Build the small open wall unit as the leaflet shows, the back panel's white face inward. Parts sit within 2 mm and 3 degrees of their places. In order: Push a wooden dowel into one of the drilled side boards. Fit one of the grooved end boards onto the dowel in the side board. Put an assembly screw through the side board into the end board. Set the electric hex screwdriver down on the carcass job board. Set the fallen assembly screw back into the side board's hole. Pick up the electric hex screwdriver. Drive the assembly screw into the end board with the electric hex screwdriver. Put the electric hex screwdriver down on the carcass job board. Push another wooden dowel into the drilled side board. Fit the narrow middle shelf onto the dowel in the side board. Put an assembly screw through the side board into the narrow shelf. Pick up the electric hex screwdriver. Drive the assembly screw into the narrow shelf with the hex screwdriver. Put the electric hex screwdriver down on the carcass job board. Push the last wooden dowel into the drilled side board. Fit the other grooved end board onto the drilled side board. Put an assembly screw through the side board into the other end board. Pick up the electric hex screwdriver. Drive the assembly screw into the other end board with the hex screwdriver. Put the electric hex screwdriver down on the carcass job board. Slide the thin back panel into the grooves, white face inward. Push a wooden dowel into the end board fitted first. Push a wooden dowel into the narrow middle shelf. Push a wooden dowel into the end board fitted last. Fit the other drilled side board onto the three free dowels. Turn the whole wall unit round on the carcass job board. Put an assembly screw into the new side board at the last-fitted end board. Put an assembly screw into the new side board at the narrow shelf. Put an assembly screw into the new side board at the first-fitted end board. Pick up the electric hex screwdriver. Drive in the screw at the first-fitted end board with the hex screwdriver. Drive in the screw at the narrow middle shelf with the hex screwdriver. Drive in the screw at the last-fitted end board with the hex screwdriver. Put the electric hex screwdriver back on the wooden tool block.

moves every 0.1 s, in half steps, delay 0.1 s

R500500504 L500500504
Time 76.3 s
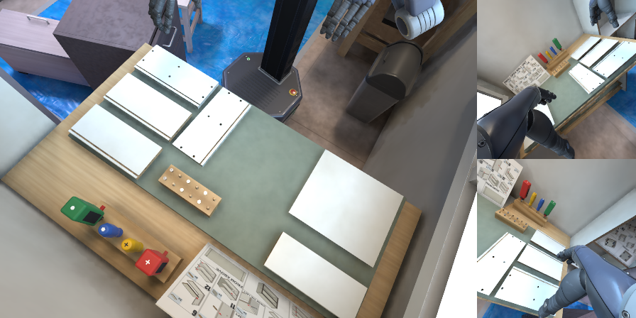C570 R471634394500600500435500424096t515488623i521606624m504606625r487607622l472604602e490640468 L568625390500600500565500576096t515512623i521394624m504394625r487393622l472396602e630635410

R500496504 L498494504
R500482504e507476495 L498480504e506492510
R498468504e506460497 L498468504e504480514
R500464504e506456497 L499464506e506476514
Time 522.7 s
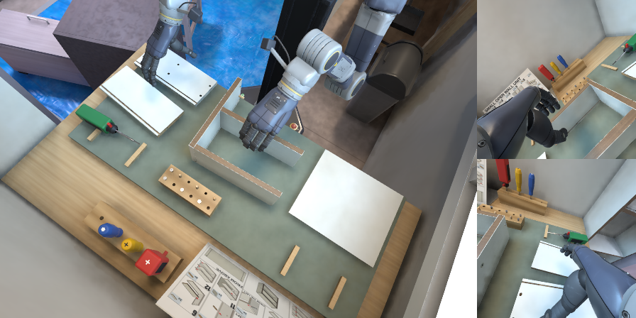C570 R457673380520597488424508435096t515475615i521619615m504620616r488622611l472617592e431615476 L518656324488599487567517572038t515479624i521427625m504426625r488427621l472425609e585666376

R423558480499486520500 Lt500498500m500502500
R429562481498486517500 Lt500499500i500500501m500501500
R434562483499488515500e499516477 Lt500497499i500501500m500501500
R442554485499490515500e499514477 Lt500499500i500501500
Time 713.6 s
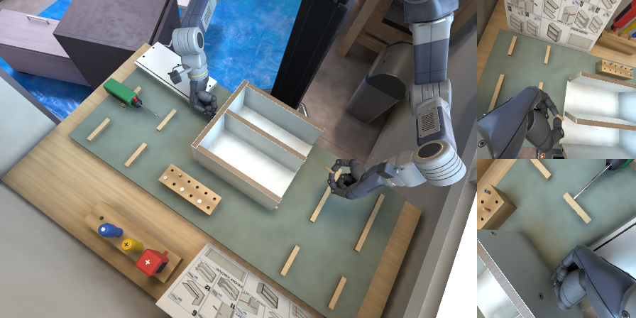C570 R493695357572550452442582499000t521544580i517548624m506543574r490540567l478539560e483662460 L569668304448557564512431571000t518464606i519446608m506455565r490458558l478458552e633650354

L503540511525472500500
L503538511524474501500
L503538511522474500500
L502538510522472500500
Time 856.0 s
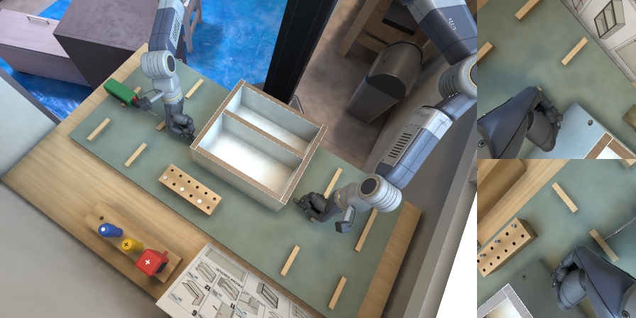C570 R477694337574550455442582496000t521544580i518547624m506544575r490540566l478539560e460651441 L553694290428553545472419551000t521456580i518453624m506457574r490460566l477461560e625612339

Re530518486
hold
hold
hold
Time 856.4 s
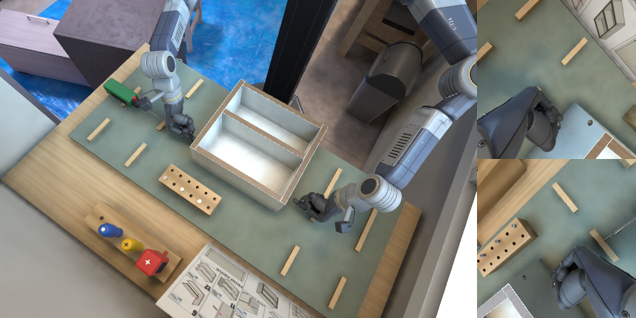C570 R477694337574550455442582496000t521544580i518547624m506544575r490540566l478539560e464653441 L553694290428553545472418551000t521456580i518453624m506457574r490460566l477461560e625612339

hold
R495488506 L504488500
R488474510499498502500 L510474498498502499500
R486462513497494505500 L513462498495506502500
R491454518496490512500 L514456499491510504500
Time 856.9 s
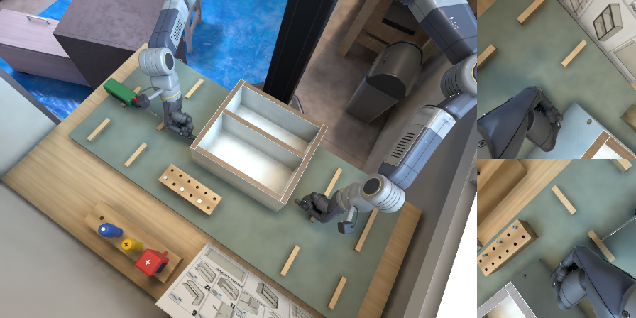C570 R476690338574551455441581495000t521544580i518547624m506544575r490540566l478539560e463652442 L555690289428553545472419552000t521456580i518453624m506457574r490460566l477461560e627609340

R496456516493484517500 L512460502484518505500
R504462514491480522500 L508466506481524506500
R507466513490478524500 L504472509480526508500
R507466513490476524500 L502474510477526508500e527496514
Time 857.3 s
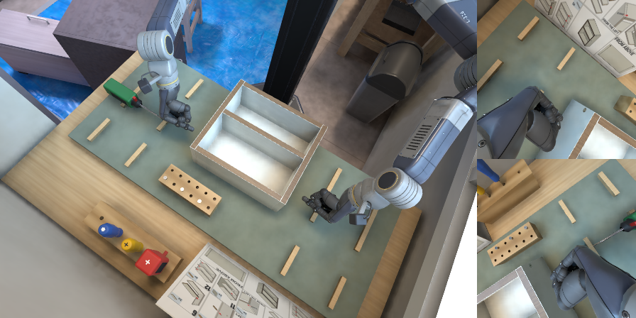C570 R475682341572557460433573485000t521544580i518547624m506544575r490540566l478539560e461652443 L557683289432556548482424563000t521456580i518453624m506457574r490460566l477461560e631607341

R509466514490476524500 L502474513477526508500e527496514
R509468514490476524500 L502474513478526507500e524506515
R509468514491476525500 L503474511478526507500e523512517
R509466514490478524500 L503474511477526508500e523512517
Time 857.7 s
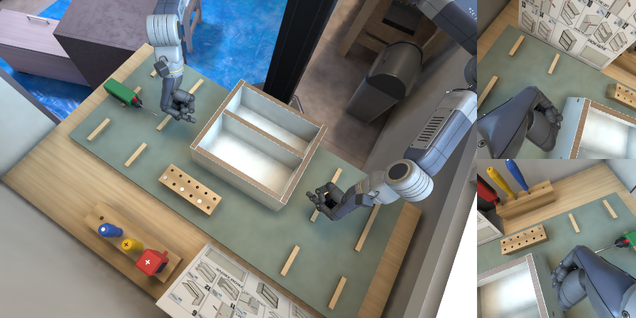C570 R477673344565569469425555464000t521544580i518547624m506544575r490540566l478539560e458650446 L558676291440561551503437578000t521456580i518453624m506457574r490460566l477461560e638605345

R509466514489478526500 L503474511477526508500
R509468514490476524500e482482495 L502474513478526507500
R509470514491478522500e480482494 L502474513478526507500
R507472513492480520500 L502474510479526509500
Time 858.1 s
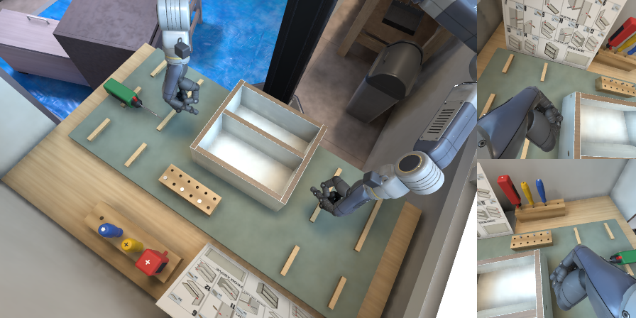C570 R479667346557577473423539449000t521544580i518547624m506544575r490540566l478539560e456648447 L559671293446566552520450584000t521456580i518453624m506457574r490460566l477461560e641606347

R504480509494486515500 L502474513479528509500
R503488506494490511500 L502474513478526507500
R502496505 L503476511478524507500
L502478510483522507500e510512512
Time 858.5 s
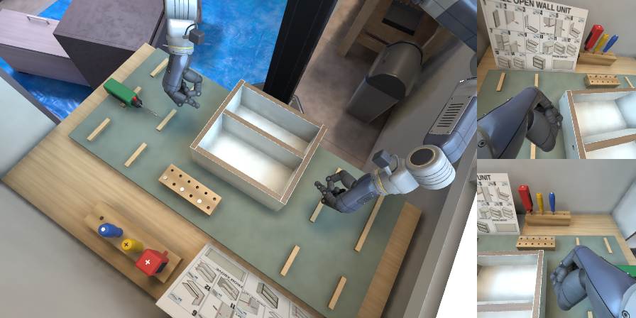C570 R480662347550583475426526438000t521544580i518547624m506544575r490540566l478539560e453646448 L561665295454573550542468585000t521456580i518453624m506457574r490460566l477461560e646609351

L500484509488516505500e507506508
L501490507492510503500
L500494504495506502500
hold
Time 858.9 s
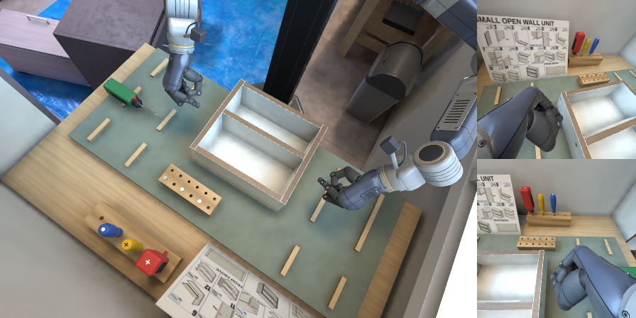C570 R480662348550583475426526438000t521544580i518547624m506544575r490540566l478539560e453646448 L561662295457576549552477582000t521456580i518453624m506457574r490460566l477461560e646609352

hold
B500500501
B497501511
B492502528
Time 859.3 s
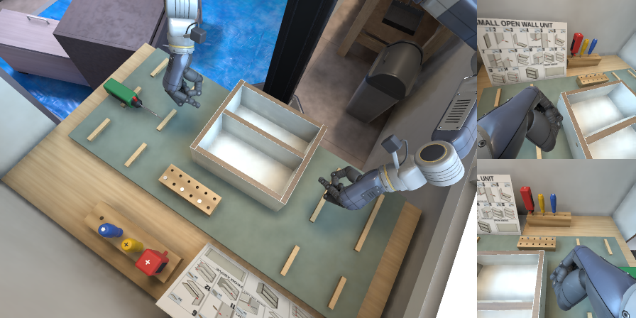C570 R481662347551583475427526437000t521544580i518547624m506544575r490540566l478539560e454646447 L563662296456576548552478582000t521456580i518453624m506457574r490460566l477461560e648609353

B488503543
B486504547
B488504541
B493502525
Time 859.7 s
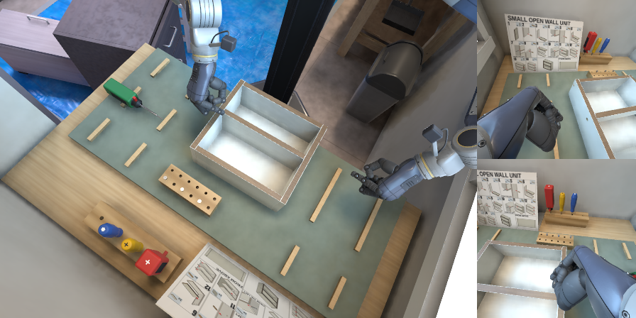C570 R499661342553583482435526429000t521544580i518547624m506544575r490540566l478539560e458646439 L586662301450576542542478588000t521456580i518453624m506457574r490460566l477461560e661609366

hold
hold
hold
hold
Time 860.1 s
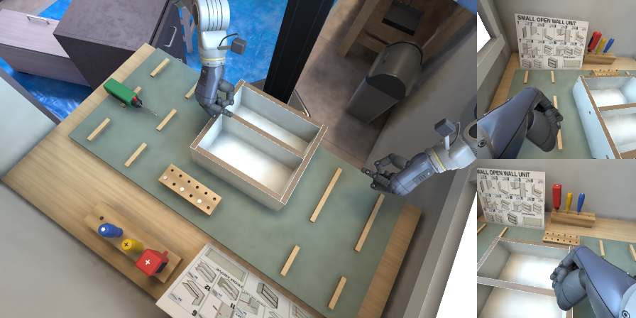C570 R501662341554583483437526427000t521544580i518547624m506544575r490540566l478539560e460646436 L590662302450576541539478589000t521456580i518453624m506457574r490460566l477461560e665609371

hold
hold
hold
hold
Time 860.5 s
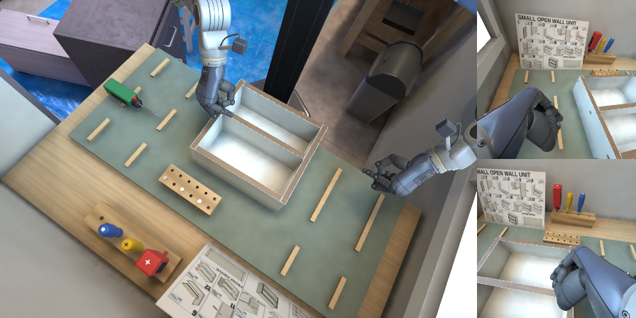C570 R502662341553583483437526427000t521544580i518547624m506544575r490540566l478539560e460646436 L591662302449576541539478589000t521456580i518453624m506457574r490460566l477461560e665609371

hold
hold
R507502504498498504500 L489502503497504501500
R516502504495494509500 L477502506493508501500
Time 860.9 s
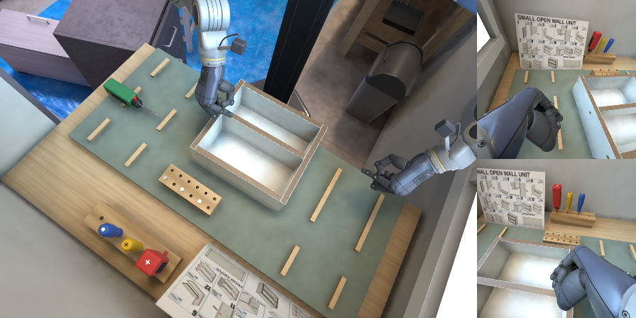C570 R503662341553583483437525426000t521544580i518547624m506544575r490540566l478539560e460646436 L590662302450576541540479589000t521456580i518453624m506457574r490460566l477461560e665609371

R529504506493488514500 L460502508487516502500
R541506508490484519500 L445502510484522505500
R547506509487482525500 L435504511481526506500e480526487
R552504509486480527500 L431502511479526505500
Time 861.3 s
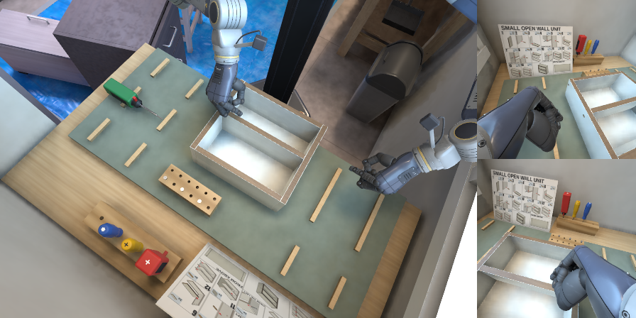C570 R511662343542589481443510418000t521544580i518547624m506544575r490540566l478539560e461647435 L579662304454579539554490583000t521456580i518453624m506457574r490460566l477461560e661613368

R553504510489480526500e508488459 L430504513479526505500
R553506510489480526500e508486455 L430504513479528505500
R553506512486478527500e513488455 L431502511478528507500
R553506512486478527500e516490452 L432502514478528507500
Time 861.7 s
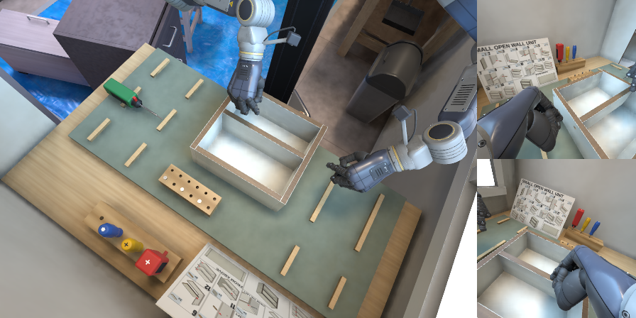C570 R523663345526594478457490410000t521544580i518547624m506544575r490540566l478539560e462645430 L564663306458584536571506570000t521456580i518453624m506457574r490460566l477461560e654618363

R551506511487480525500e521488448 L432504514478528504500
R551506511487480525500 L432504514478526504500
R551508511488480527500 L432504514479526505500
R553508512488480527500 L432502514480528508500
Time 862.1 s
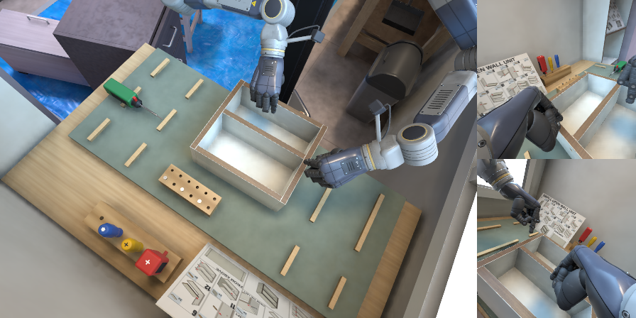C570 R535664347511595471475474407000t521544580i518547624m506544575r490540566l478539560e465643422 L549663308462588530584519551000t521456580i518453624m506457574r490460566l477461560e645622358

R549506510488482523500 L433504512478528507500e460516486
R543506509489484521500 L433504512479526505500e458510485
R530506507492488516500 L432502514479526505500e456512486
R520506506494490511500 L432504514478528507500e455512487
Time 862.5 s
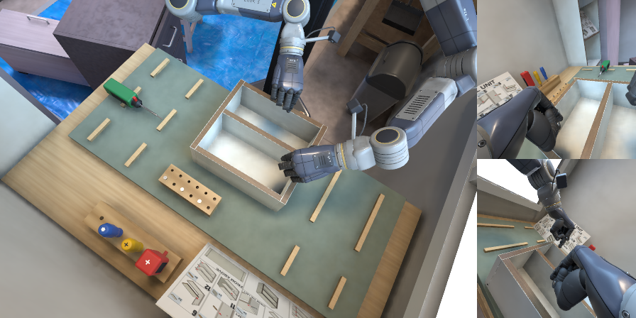C570 R545664348499593463492463407000t521544580i518547624m506544575r490540566l478539560e469642414 L535664310464590523591529528000t521456580i518453624m506457574r490460566l477461560e634624353

R507504504 L432504514478528507500
L432502514479526505500
L432504514479526505500
L433504512477528506500
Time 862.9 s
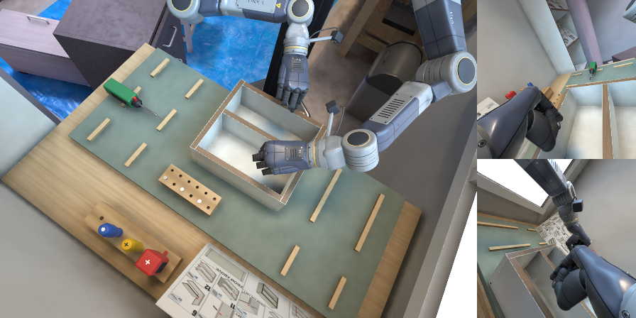C570 R546665348498593462495462408000t521544580i518547624m506544575r490540566l478539560e470641413 L522664312465592517594535506000t521456580i518453624m506457574r490460566l477461560e624625351

L437504512479526505500
L444504511482522504500e455494495
L457502509486518504500e470494498
L472502506492512503500e484498501
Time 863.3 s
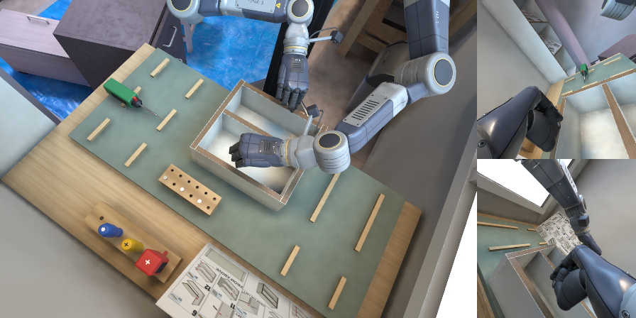C570 R546665348498593462495462407000t521544580i518547624m506544575r490540566l478539560e470641413 L509665314464593510591537483000t521456580i518453624m506457574r490460566l477461560e609624349

L487502502
L496502503497500501500
hold
hold
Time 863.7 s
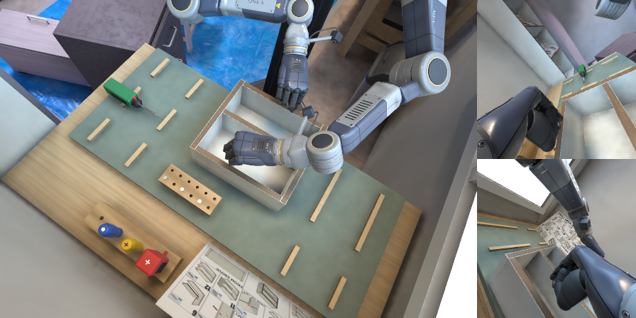C570 R546665348498593462495462407000t521544580i518547624m506544575r490540566l478539560e470641413 L506665315463593508590538479000t521456580i518453624m506457574r490460566l477461560e606624348

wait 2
L498502499
L499504497
hold
L497502501
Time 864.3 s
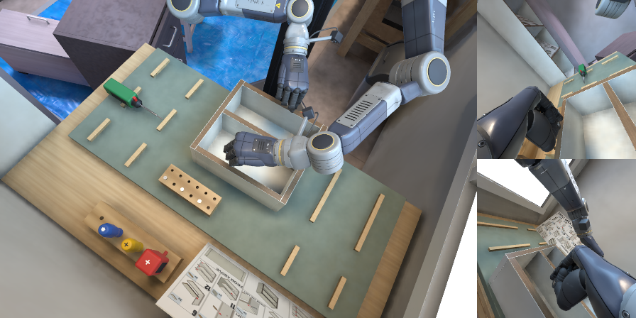C570 R546665348498593462495462407000t521544580i518547624m506544575r490540566l478539560e470641413 L506665314463593508590538479000t521456580i518453624m506457574r490460566l477461560e606624348

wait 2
R496512503 L497510501
R496524503 L497522501
R498538504e515506492 L496538500
R500550504e517508493 L495548497
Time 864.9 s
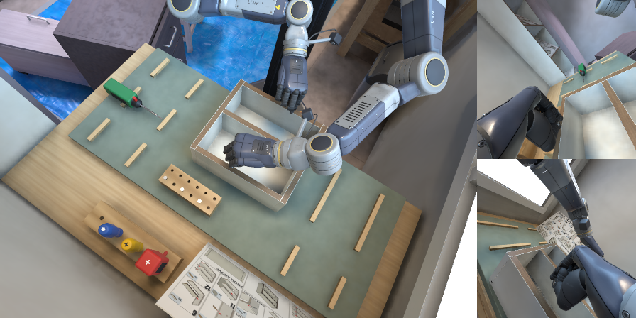C570 R546668349498593462495462407000t521544580i518547624m506544575r490540566l478539560e470642415 L506668314463593508590538479000t521456580i518453624m506457574r490460566l477461560e604626349

R499550506 L494550495
R502544510 L493546492
R505532516 L492532489
R505518521 L491516486
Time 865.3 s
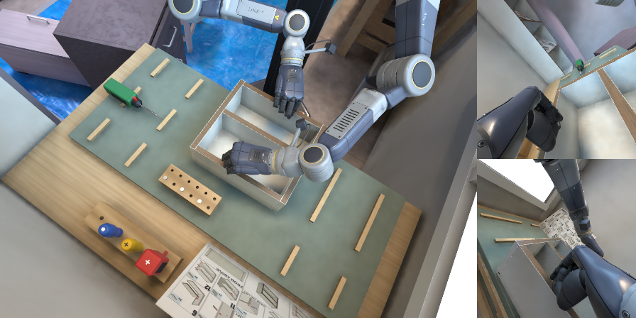C570 R547678350498593463495462407000t521544580i518547624m506544575r490540566l478539560e471645417 L505678312463593509590538479000t521456580i518453624m506457574r490460566l477461560e598628351

R502510526 L499506486
R498508533500498500500 L507504486500496500500
R495508540502494501500i500496499e500500500 L519502485498494499500
R490506545502492501500i500494498e492494503 L527500487498492499500i499497501
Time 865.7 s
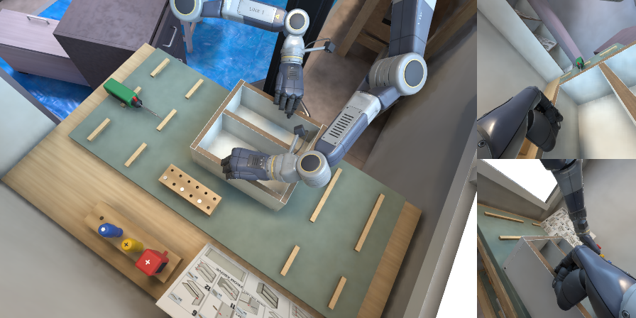C570 R547679355498592462495462408000t521544580i516557627m506544575r490540566l478539560e469646420 L506679310463592509590538480000t521456580i518454624m506457574r490460566l477461560e598628351

R486506544502492501500i501491498e490496506 L531500489498492499500
R483506541500494500500i502488497e487494507 L533500488498492499500
R480506534501494498500i502485496e486492506 L533500488500492500500i499498501
R477506531503492499500i502483496 L532500487500492500500
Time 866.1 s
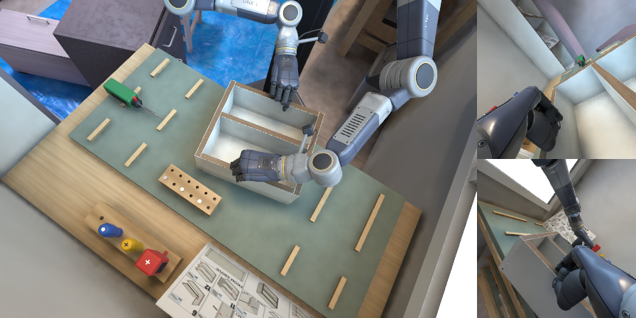C570 R544679362500592461499461408000t521544580i515561628m506544575r490540566l478539560e463643423 L513680309463593507591537484000t521456580i518452625m506457574r490460566l477461560e607630352

R475506525502492501500i503484495 L528500485498492499500e540500501
R475506521502494501500i503482495 L525500482498494499500
R482508518i503483495 L521500482498494499500t499500500
R487508516503496499500i502482494 L514500482i499498500
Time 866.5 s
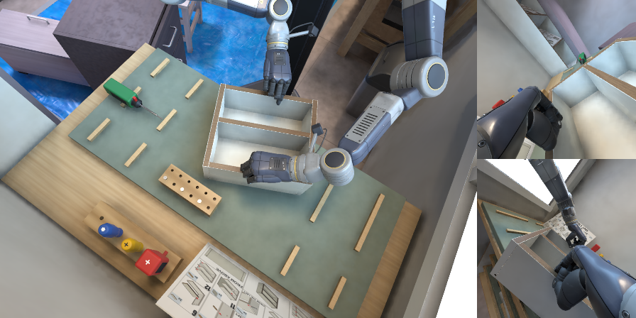C570 R539679366501592462503462408000t521544580i516556627m506544575r490540566l478539560e457638427 L519679308463593505592537487000t523456580i517452625m506457574r490460566l477461560e613631352

Ri503482494 L507502486
Ri503481493
Ri504480493 Li499497501
Ri504479492 Lt497501501
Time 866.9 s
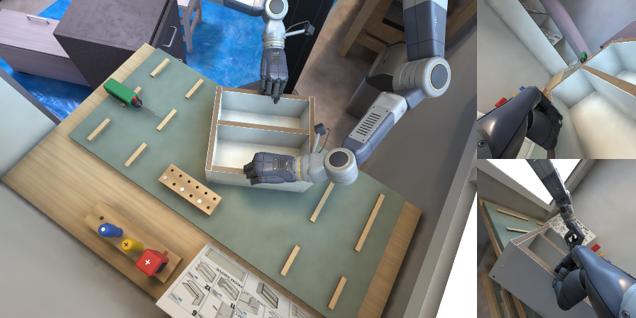C570 R538679366502593462504462408000t521544580i516556627m506544575r490540566l478539560e456637427 L520679307463593505592537488000t523455580i517452625m506457574r490460566l477461560e613631352

Ri502478492 Li499498501
Ri499476490
Ri504474489 L503502486t496501501i499499500
R494508515500496500500i506474489 L507502486500498500500i499500500
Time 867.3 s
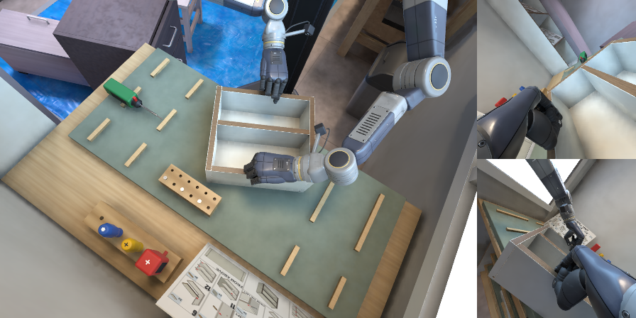C570 R538679366502592462504462408000t521544580i516555626m506544575r490540566l478539560e456637427 L520679307463593505592537488000t523455580i517451625m506457574r490460566l477461560e613631352

R489508517i506474489 L512502486
R481508519503496499500i506473488 L522502484498496499500t496502501
R475510521503494499500i505475489 L530502482498494499500t495502501
R471510521502492501500i506475488 L537504481500492500500t495503502
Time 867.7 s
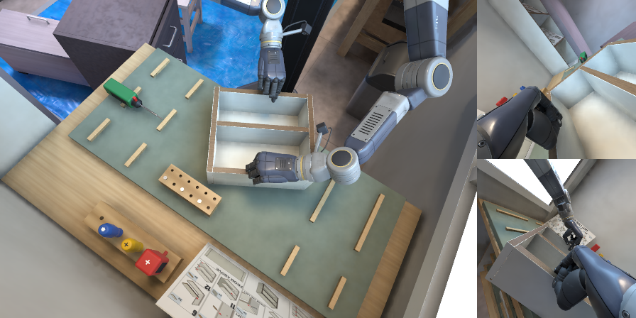C570 R535679366502592462505462408000t521544580i517551626m506544575r490540566l478539560e453635429 L521679308463593504592537489000t523454579i517450625m506457574r490460566l477461560e616631353

R467510519502492501500i506475488 L540508480500492500500t495504502i500502499
R465510515501492498500 L540510480498492499500i500503499
R464510513501492498500 L537510481498492499500t497504502i500503499
R461510509502494501500 L538510484498492499500i500503499e539506512
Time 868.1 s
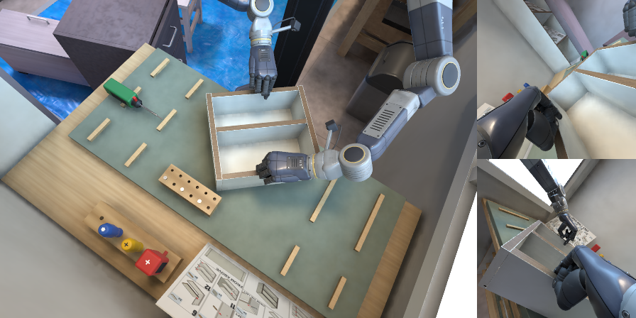C570 R528679368505592461511461408000t521544580i517549625m506544575r490540566l478539560e445626436 L529678308463593503593537494000t519454579i517448626m506457574r490460566l477461560e624633355

R461510506502494501500e484470505 L540510485497490501500t499504503e542506515
R461510505503494499500i505478489 L540510485499490502500t500505503
R460510504503494499500 L541510487500490500500i500506498
R459510501502494501500 L540510492498490499500t499505503i500507498
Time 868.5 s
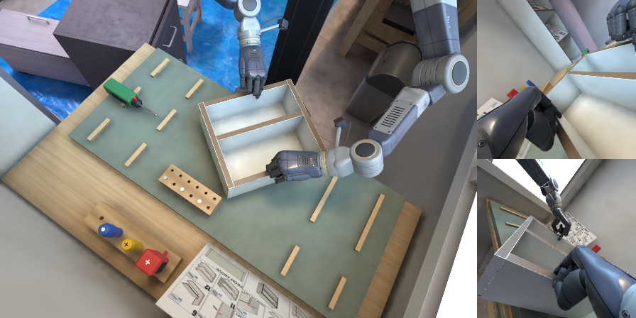C570 R522679367507592462515462409000t521544580i517548625m506544575r490540566l478539560e441618440 L535678308463593501593537498000t519455579i516446626m506457574r490460566l477461560e631634358

R458510498502496501500 L540510492497490501500i500509497
R457510496500496500500 L539510494499490502500t499505503i501510497
R456510493500494500500 L539510495500490500500t499506503i501511497
R455510490502494501500 L537510499500490500500t500506503i502512496
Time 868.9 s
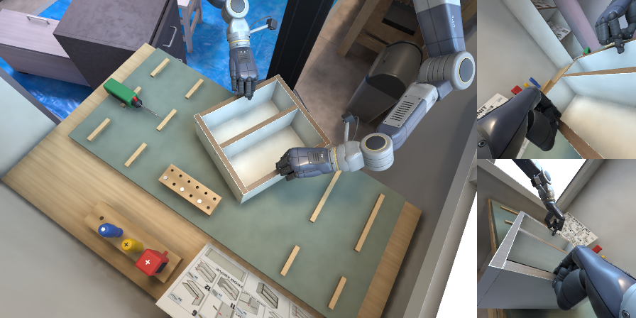C570 R516679366509592462519461410000t521544580i517548624m506544575r490540566l478539560e439613444 L542678311463593499593537503000t519455580i516443627m506457574r490460566l477461560e638636363

R456510488502496501500 L538510502499490502500i502514496e541510530
R457510487502496501500i505480490 L538508502498490499500t501503501i502514496e541508530
R457510484499496502500 L537508503498490499500t501502501i502515495e537510533
R456510481499496502500 L535508507498490499500t501501500i502516495
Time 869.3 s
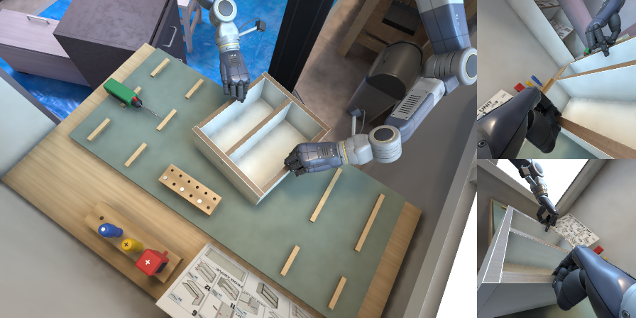C570 R510679362511592464524462411000t521544580i517546624m506544575r490540566l478539560e437609446 L548679314462593497592538507000t520458582i516445627m506457574r490460566l477461560e645637368

R457510479501496503500 L534508509499492497500t500498498i503518494
R456510477501498503500t500501500i504482491 L532508512501492498500i503519493
R457510475499498502500 L532508512501490498500t500498498i503520493
R457510475499498502500i504483492 L527508512499492497500i504519493
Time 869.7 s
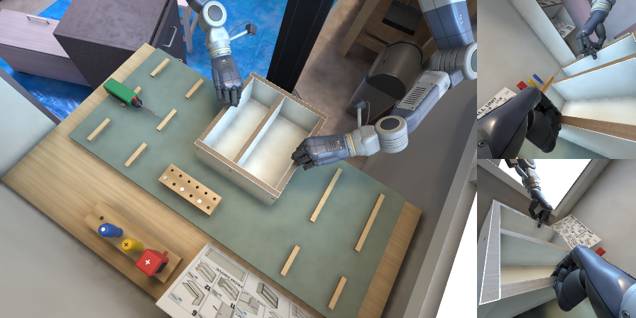C570 R506679358513593464529462412000t520543580i518546624m506544575r490540566l478539560e437607446 L553679319462592495592538511000t521457581i516446626m506457574r490460566l477461560e651639374

R460508477499498502500 L524508515499494497500i502520492
R463510480t502502499 L519508512501494498500i500521491
R465510484498502504500 L517508502i505522491
R468510488 L513508498
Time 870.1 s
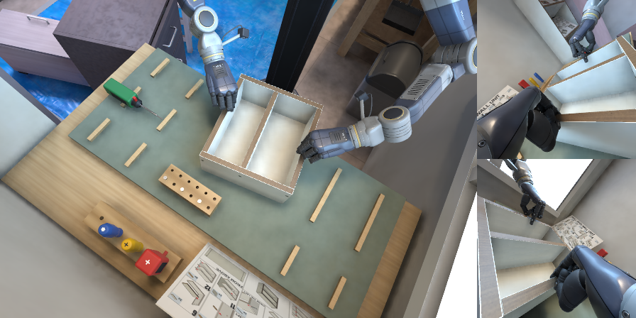C570 R503678354515593465532462413000t519543580i518546624m506544574r490540566l478539560e437605445 L555679323462592494591538515000t521456580i516447626m506457574r490460566l477461560e654640378

R471512491t503503499i504484493 L512508495499498497500i505522491
Ri503485493 Li505523490
Rt504503499 Li505524490
Li506524489
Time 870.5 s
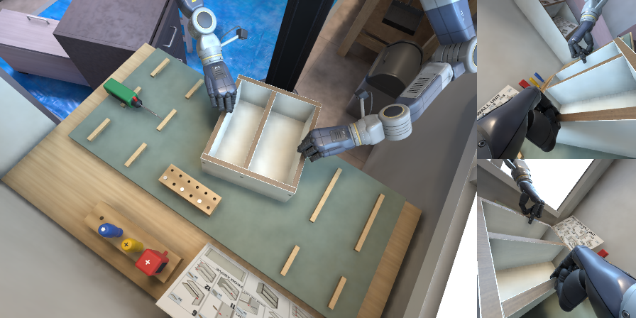C570 R503678354515593466533462413000t519544580i518546624m506544574r490540566l478539560e437605445 L555679323462592494591538515000t521456580i517448626m506457574r490460566l477461560e654640379

Ri503485493 Li506525489
Rt504501500i503486493
R471512494
R469512490i503487494 L514508494499496497500i506523489
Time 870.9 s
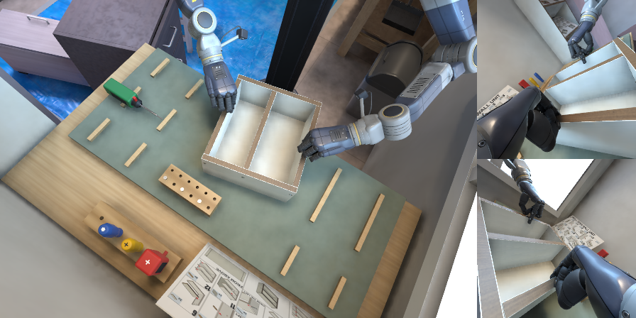C570 R503678354515593466533463413000t522546579i518546624m506544574r490540566l478539560e437605444 L555679323462592494591538515000t521456580i517451625m506457574r490460566l477461560e654640379

R467510485i503486493 L516508499
R464508479498502504500 L519508508499494497500e522502527
R463506471498498504500t501499501i503487494 L521508516501494498500i506523489e524502535
R461506466496498503500t501498501i503487494 L521508520501494498500e525504543
